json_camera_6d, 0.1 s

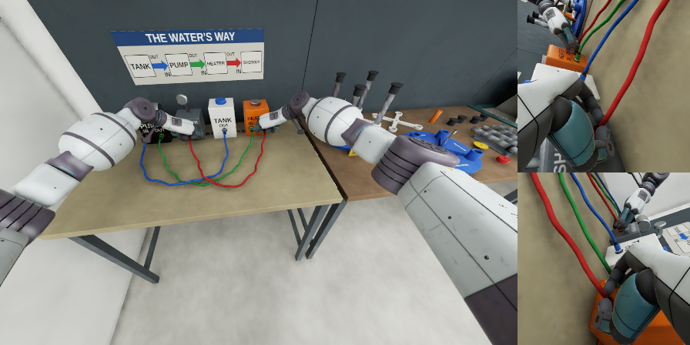R 26 -214 896, -20 17 97, -98 2 -21, 0, tips 26 44 132, 27 73 133, 9 54 86. L -339 -175 860, -8 18 98, -99 10 -10, 0, tips 26 -44 132, 27 -72 133, 9 -54 86. Base. Camera 535, 0 -70 -72
{"right": {"position": [0.026, -0.214, 0.896], "rotation": [0.053, 0.986, -0.159, -0.979, 0.020, -0.205], "gripper": 0.000, "thumb": [0.026, 0.044, 0.132], "index": [0.027, 0.073, 0.133], "middle": [0.009, 0.054, 0.086]}, "left": {"position": [-0.339, -0.175, 0.860], "rotation": [0.113, 0.979, -0.167, -0.990, 0.098, -0.100], "gripper": 0.000, "thumb": [0.026, -0.044, 0.132], "index": [0.027, -0.072, 0.133], "middle": [0.009, -0.054, 0.086]}, "base": [0.000, 0.000, 0.000]}

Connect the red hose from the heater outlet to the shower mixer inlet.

{"right": {"position": [0.025, -0.217, 0.897], "rotation": [0.046, 0.986, -0.159, -0.980, 0.014, -0.199], "gripper": 0.020, "thumb": [0.024, 0.029, 0.135], "index": [0.024, 0.087, 0.135], "middle": [0.009, 0.054, 0.093]}, "left": {"position": [-0.339, -0.179, 0.862], "rotation": [0.115, 0.979, -0.167, -0.990, 0.099, -0.101], "gripper": 0.019, "thumb": [0.024, -0.029, 0.134], "index": [0.025, -0.087, 0.135], "middle": [0.009, -0.054, 0.093]}, "base": [0.000, 0.000, 0.000]}
